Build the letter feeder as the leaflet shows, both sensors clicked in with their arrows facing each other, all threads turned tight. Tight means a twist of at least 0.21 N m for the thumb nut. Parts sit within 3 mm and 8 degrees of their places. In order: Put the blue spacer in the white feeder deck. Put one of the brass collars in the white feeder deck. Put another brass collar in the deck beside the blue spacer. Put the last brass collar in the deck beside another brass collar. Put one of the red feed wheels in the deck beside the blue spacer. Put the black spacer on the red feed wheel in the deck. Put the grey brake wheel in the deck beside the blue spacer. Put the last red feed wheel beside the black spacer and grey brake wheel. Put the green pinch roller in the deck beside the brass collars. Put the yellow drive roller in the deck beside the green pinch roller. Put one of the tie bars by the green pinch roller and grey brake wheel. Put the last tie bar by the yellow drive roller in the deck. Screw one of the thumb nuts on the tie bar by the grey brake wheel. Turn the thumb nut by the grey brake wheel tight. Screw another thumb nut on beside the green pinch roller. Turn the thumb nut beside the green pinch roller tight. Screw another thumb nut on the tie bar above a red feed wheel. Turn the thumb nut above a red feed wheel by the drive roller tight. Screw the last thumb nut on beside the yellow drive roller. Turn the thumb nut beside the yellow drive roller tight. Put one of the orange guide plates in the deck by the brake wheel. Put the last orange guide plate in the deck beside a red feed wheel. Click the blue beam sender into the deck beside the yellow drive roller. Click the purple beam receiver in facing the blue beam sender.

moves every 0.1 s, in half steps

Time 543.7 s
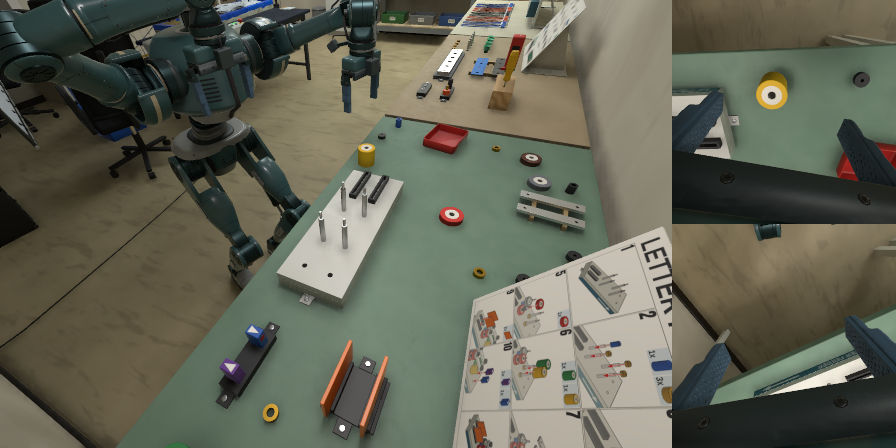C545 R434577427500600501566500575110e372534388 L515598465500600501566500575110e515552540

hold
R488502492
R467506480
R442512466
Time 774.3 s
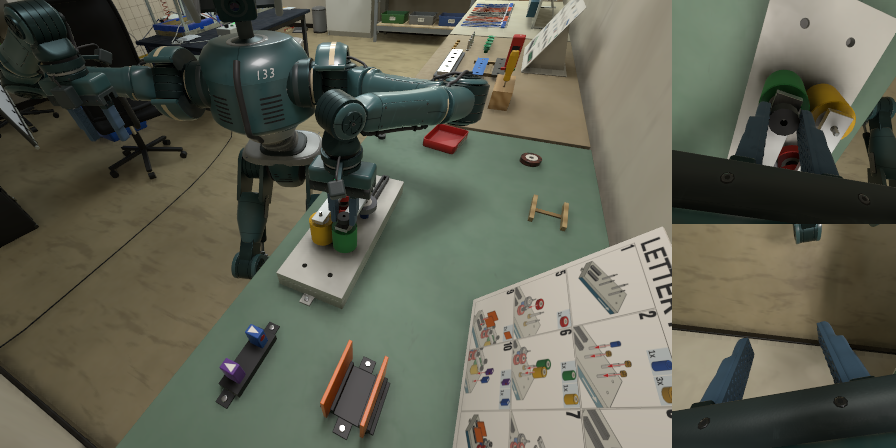C545 R372583404501600501600500491061e314560440 L500611360500600501410500543026e561570402

L500500500501624498500
L500500500500624500500e500500500
L500500500500622500500
L500500500500622500500
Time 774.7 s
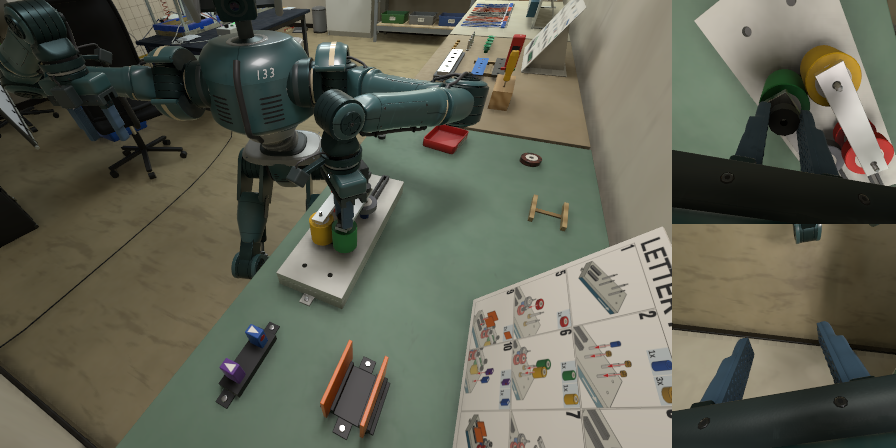C545 R372583404501600501600500491061e314560440 L500611360501600501477499597026e561570401

L500500500500624500500
L500500500501622498500
L500502500501622498500e500496500
L500502500503622499500
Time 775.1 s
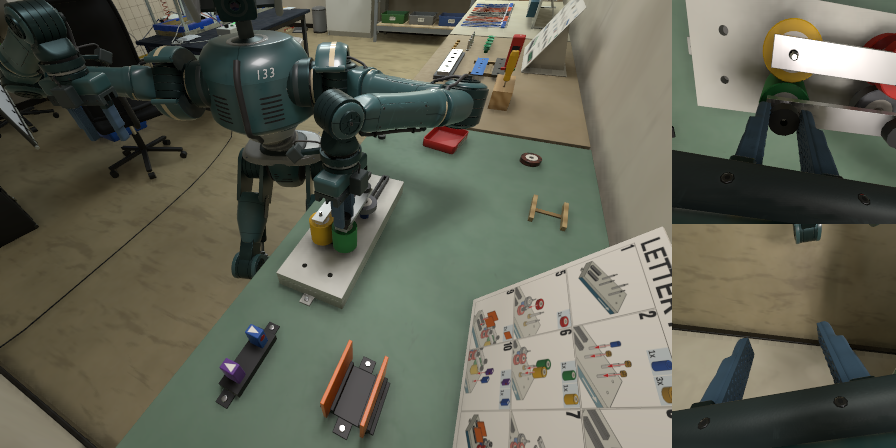C545 R372583404501600501600500491061e314560440 L500611360501600500561499579026e561571401

L500502500503624499500
L500502500503622499500
L500502500501622498500
L500502500501622498500
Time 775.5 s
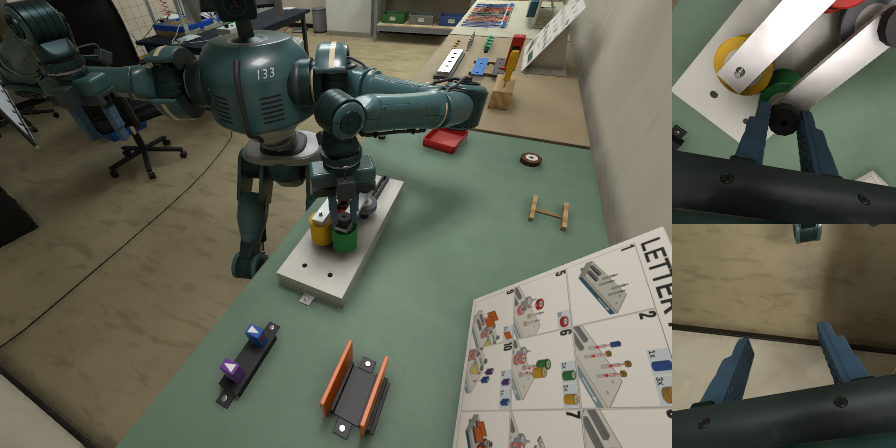C545 R372583404500600501600500491061e314560440 L500611360501600500599499514026e561572401

L500502500501624498500
L500502500501622498500e500500500
L500502500501614498500
L500502500501574498500
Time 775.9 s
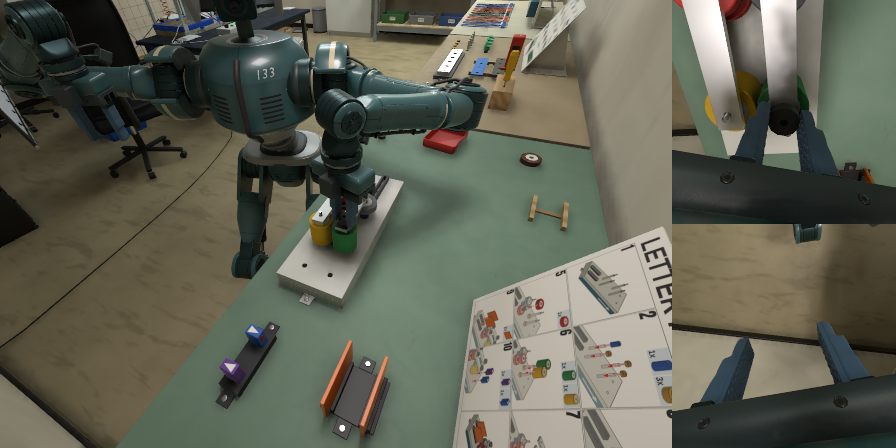C545 R372583404501600501600500491061e314560440 L500611360500600500570500428026e561573401

L500502500501528498500
hold
L500500500500500500500
L500500500500500500510
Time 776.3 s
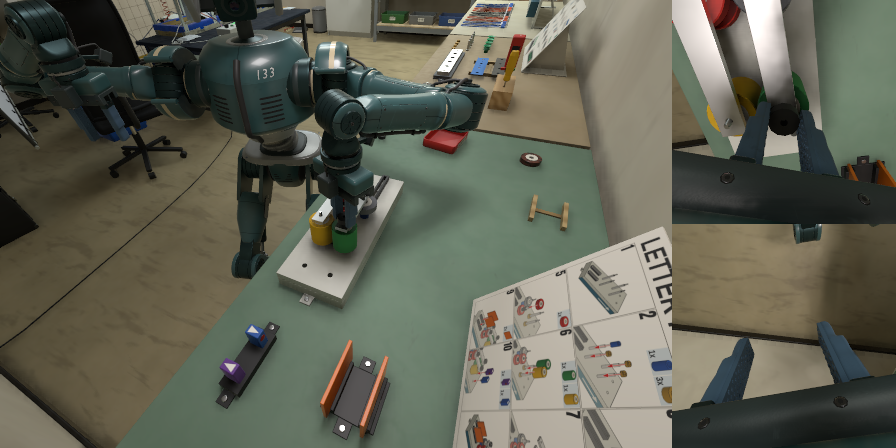C545 R372583404501600501600500491061e314560440 L500611360501600500566500424027e561573401

L500500500500500500508
hold
hold
L500500500500492500500
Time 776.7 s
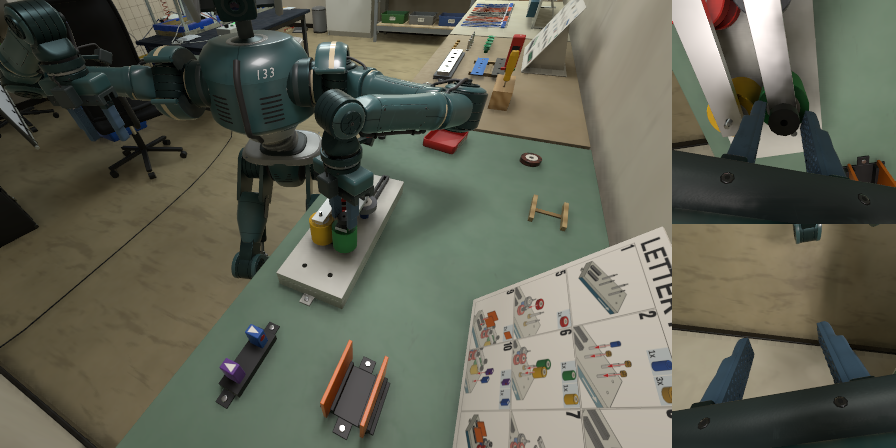C545 R372583404501600501600500491061e314560440 L500611360501600500566500425034e561573401

L500500500500450500500
L500500500500406500500
L500500500500382500500e498490499
L498500499499378502500
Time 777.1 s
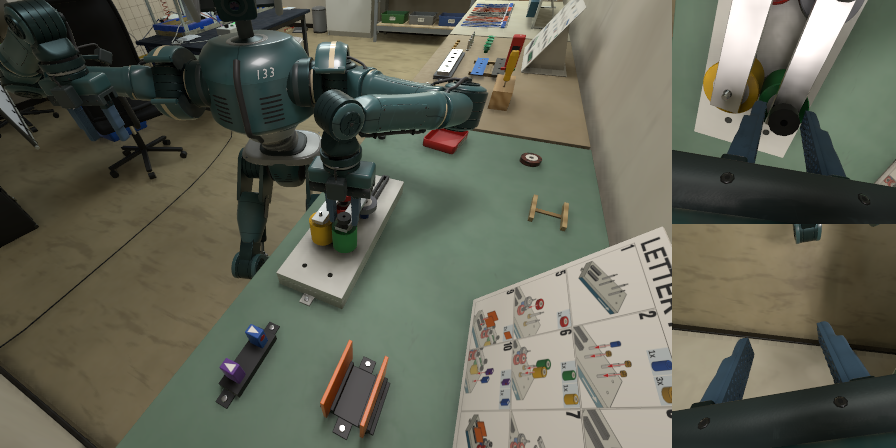C545 R372583404500600501600500491061e314560440 L500612360501600501598499482034e561572401

L501500498499376502500
L500500500499378502500
L500500500500378500500
L500500500500378500500
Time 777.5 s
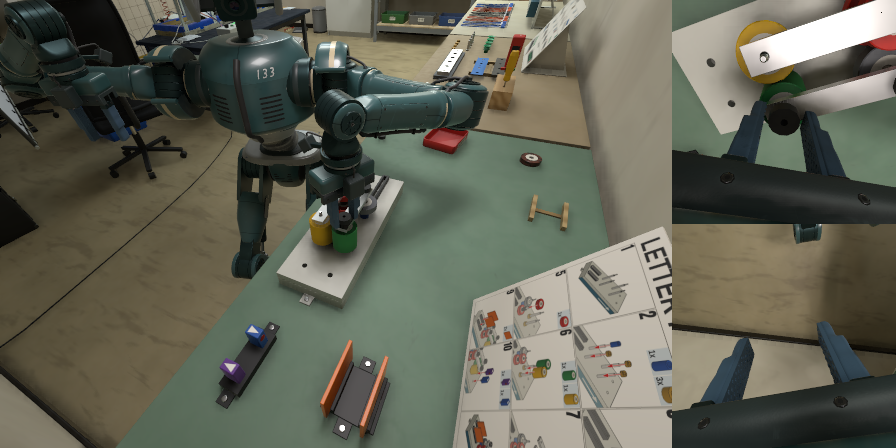C545 R372583404501600501600500491061e314560440 L500611360501600501577499564034e561572401

L500500500500378500500e503494503
L500500500500378500500
L500500500500378500500
L500500500499378502500
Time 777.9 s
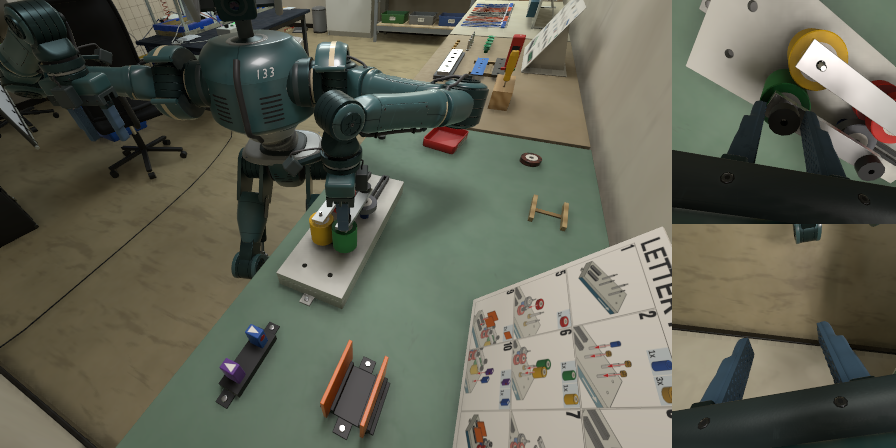C545 R372583404501600501600500491061e314560440 L500612360501600501509499600034e561571401

L500500500497378501500e504492506
L500500500500378500500
L500498500500376500500
L500500500500376500500
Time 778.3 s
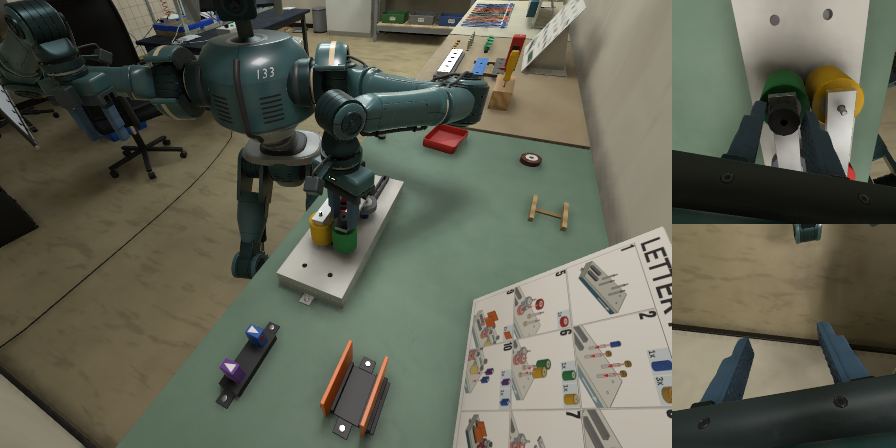C545 R372583404501600501600500491061e314560440 L500611360500600501421500562034e561570401

L500500500500376500500
L500500500500378500500e501490503
L500500500500378500500
L500500500500378500500
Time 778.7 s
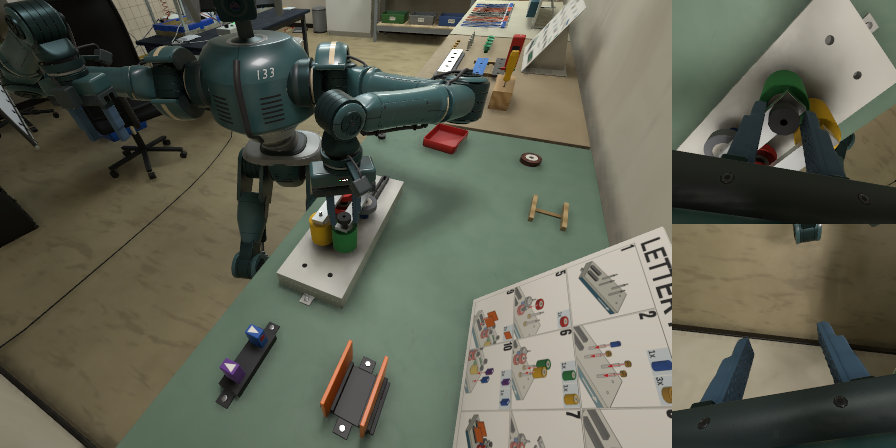C545 R372583404501600501600500491061e314560440 L500611360500600501402501478034e561569402

L500500500500378500500
L500500500500378500500
L500500500500378500500
L500500500500376500500e501492503
